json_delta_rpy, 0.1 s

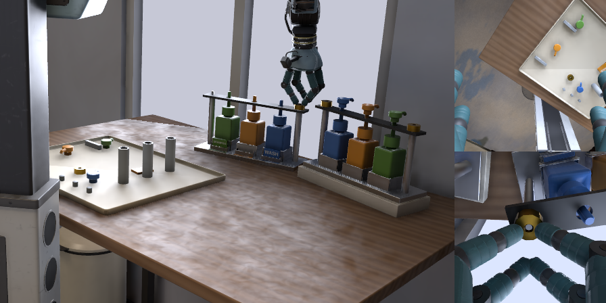R 515 -535 171, 13 -8 -99, 55 83 0, 9, tips 17 -14 128, 19 12 129, -19 4 130, -19 -5 130. L 471 145 452, 0 0 -100, 0 -100 0, 112, tips 19 66 131, 19 -66 131, -19 -66 131, -19 66 131. Base. Camera -1075 -464 478, 96 7 -28, 9 -99 6

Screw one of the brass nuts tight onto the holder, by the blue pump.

{"right": {"position": {"x": -0.4, "y": -0.9, "z": 0.0}, "rotation": {"roll": -0.2, "pitch": 0.0, "yaw": -3.1}, "grip": 0.00}}
